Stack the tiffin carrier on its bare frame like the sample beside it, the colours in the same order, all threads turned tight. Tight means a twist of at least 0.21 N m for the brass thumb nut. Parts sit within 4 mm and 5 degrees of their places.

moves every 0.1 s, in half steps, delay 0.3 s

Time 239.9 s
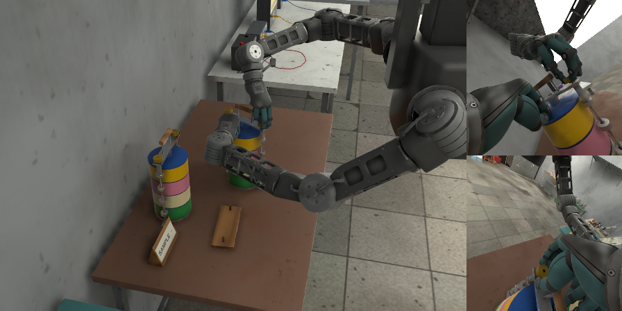C536 R525715594500600500527500404028t515526624i523568625m507569625r490541563e587661669 L503725594511574567486568428000t515454620i524451625m506449626r490459563e559702488

Rt500505500i500495500m500495500
R502502498500502500500
Ri500495500m500494500
R504502501500502502500i500499500m500498499
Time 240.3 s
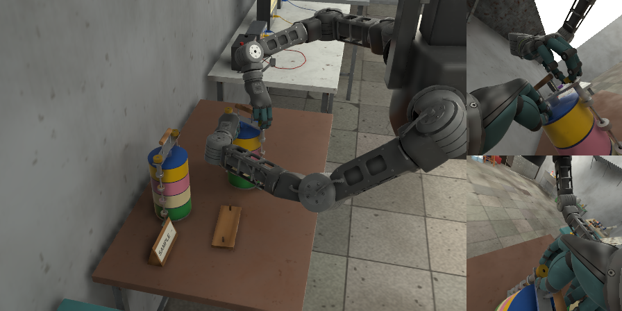C536 R525715594500600500526500404026t515526624i523567625m507567626r490540566e587661669 L503725594511574567486568428000t515454620i524451625m506449626r490459563e559702488

Rt501509498i499496499m499496498r500500498
R504502501500502500500t501516495i499493497m499493496r500500497
R502502498500510498500t502516495i499492497m499491496
R502502498500544500500t502517495i499491498m500490497r500500497
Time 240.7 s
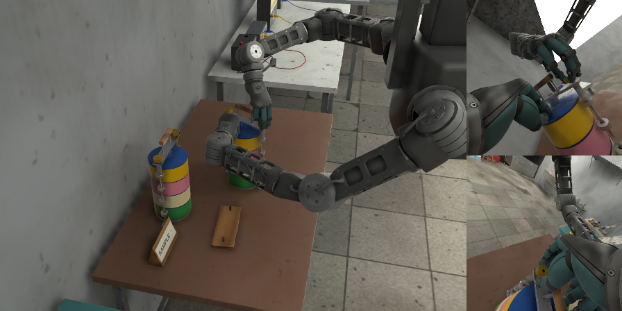C536 R525715594499600500525500403022t515529625i524565626m506565626r490540565e587661669 L503725594511574567486568428000t515454620i524451625m506449626r490459563e559702488

R504500499500580500500t502516495i499491498m500491497r500500497
R504500499500594500500e559476533
R504502499500590500500r500501497
R504500499500586502500
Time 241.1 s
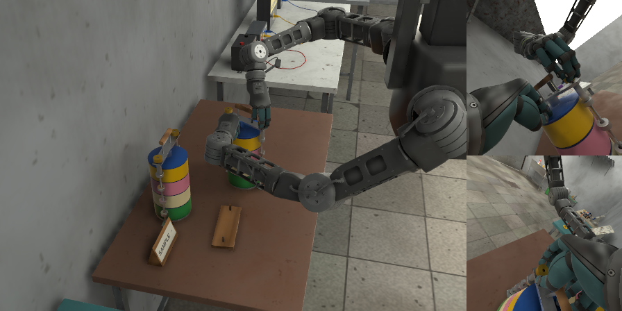C536 R525715594500600501495501400019t515530624i524565625m506564625r490540561e593660673 L503725594511574567486568428000t515454620i524451625m506449626r490459563e559702488

R504500499498582502500
R502500498498576500500i498491497r500501498
R502500498498550500500
hold
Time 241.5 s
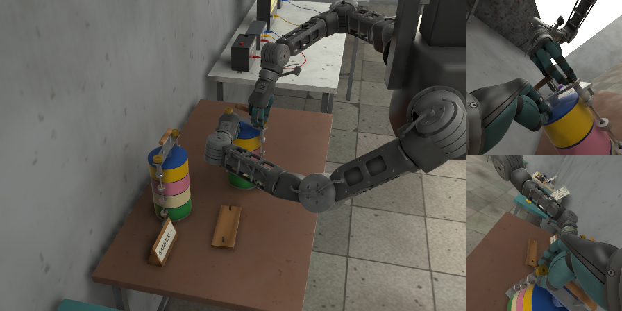C536 R525715594499600501442501418019t515530624i524564625m506564625r490541559e601657677 L503725594511574567486568428000t515454620i524451625m506449626r490459563e559702488

Rm500492497r500501499
hold
Rt502513496i498493498m500494498
R502500498500496500500t501505499i499497499m500498499
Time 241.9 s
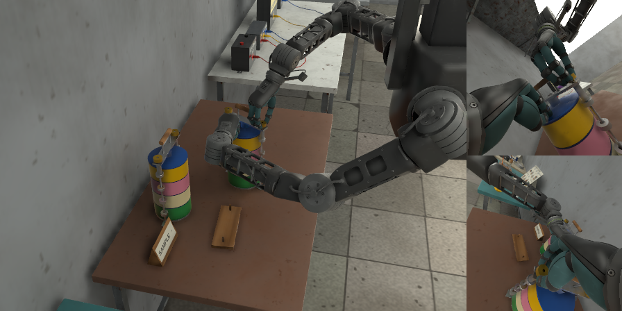C536 R525715594499600500421500438019t514530624i524564625m506564625r490543556e603657677 L503725594511574567486568428000t515454620i524451625m506449626r490459563e559702488

R502500498500488500500t500499500i500501500m500501500r500499501
R504502499500462498500t500497500i501503500m500503500
R504502499500438498500i500503500m500503500
R502502498500424500500i500502500
R502502500500416500500t500499500
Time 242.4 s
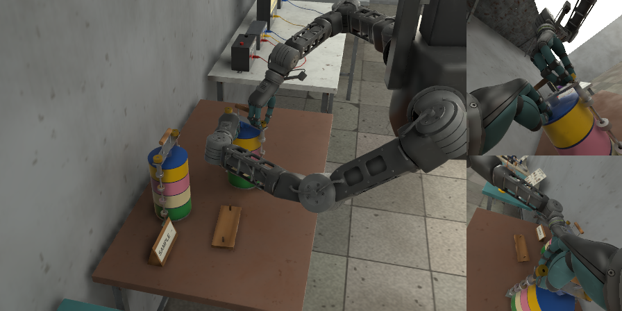C536 R525715594500600501430500429023t515528624i524566625m506566625r490542557e603656677 L503725594511574567486568428000t515454620i524451625m506449626r490459563e559702488

R502502500500410500500m500501500r500499503
R502500498500404500500t500499500r500499504
R505502497500408500500r500499505
R503502496500440500500r500499505
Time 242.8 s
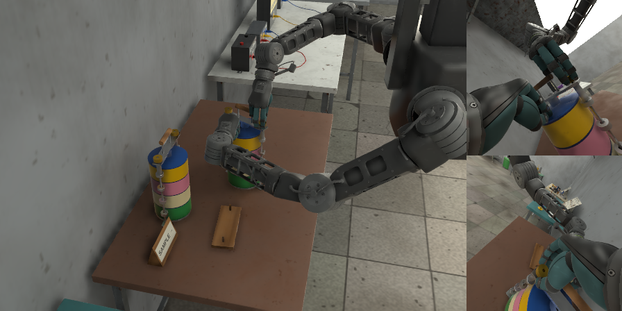C536 R525715594500600501482501402027t515526624i524568625m506568625r490542558e596659674 L503725595511574567486568428000t515454620i524451625m506449626r490459563e559702488

R502502498500476500500r500499504
Rr500500503
hold
Rt500504500i500495500m500495500r500500501
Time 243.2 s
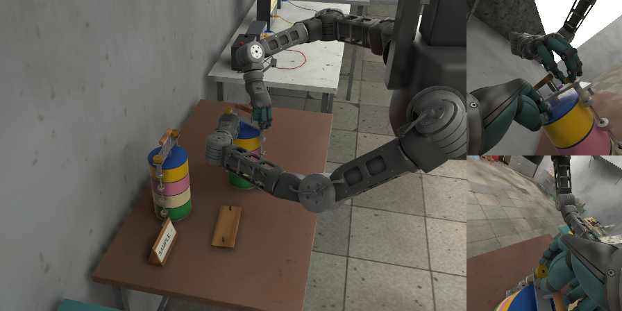C536 R525715594499600500526500404028t515526624i524568625m506568625r490540564e587661669 L503725594511574567486568428000t515454620i524451625m506449626r490459563e559702488

R504500501500502498500
Rt500504500i500495500m500495500
R504500501500502498500t501499500i500494500m500499500
R504502501t501505499i499497499m500496498
R504502501502502500500t502512497i498495498m500493497r500500497
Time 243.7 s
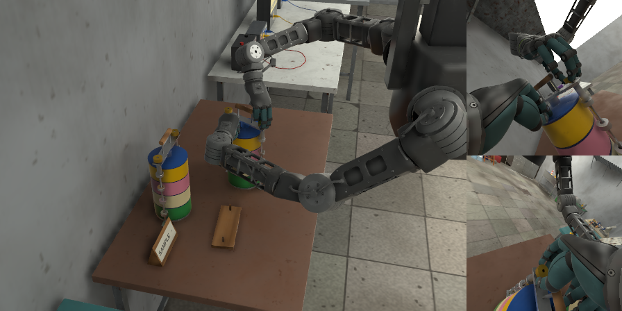C536 R525715594500600500526500403023t514528624i524565626m506565626r490540566e587661669 L503725594511574567486568428000t515454620i524451625m506449626r490459563e559702488

R504502501502510500500t502518495i498493497m500491496
R504502501500544500500m500491496r500500497
R504502501500580500500i499492497m500490496r500500497
R504500501500594500500t501516495e561478533
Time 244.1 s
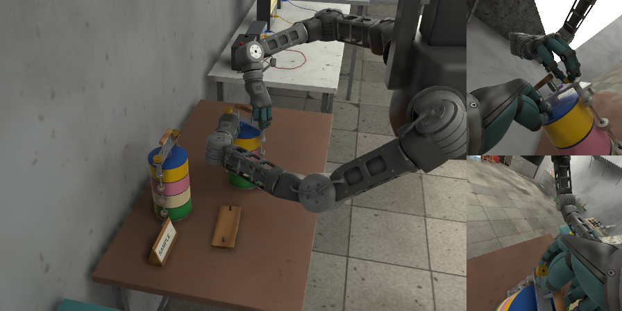C536 R525715594500600501524501403020t515529624i524563625m506565626r490540564e587661670 L503725594511574567486568428000t515454620i524451625m506449626r490459563e559702488

R504500501500592502500r500500497
R504500501500586502500r500501497
R504500501500582502500
R502500500500576500500m499489496r500501497
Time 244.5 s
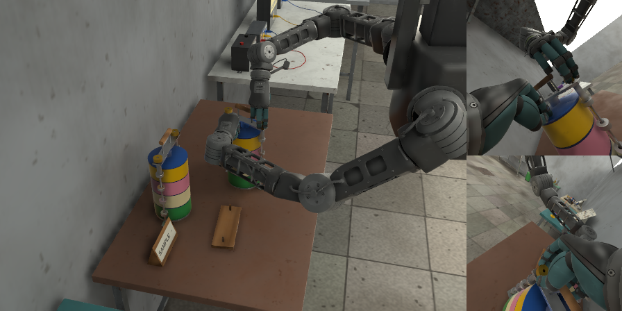C536 R525715594501600501470502405019t515530624i524563625m507565625r490540561e599658676 L503725594511574567486568428000t515454620i524451625m506449626r490459563e559702488

R502500500498550500500
hold
Rr500501499
hold
